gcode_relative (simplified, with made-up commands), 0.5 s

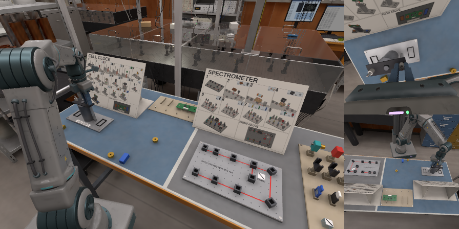R 514 214 136, 1 1 -100, -39 -92 -1, 14. Base. Camera -78 -333 595, 77 16 -62, 19 -98 -1

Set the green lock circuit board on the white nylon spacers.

G91 G1 X-0.5 Y-1.4 Z17.6 A0.0 B0.0 C0.0 S20.6
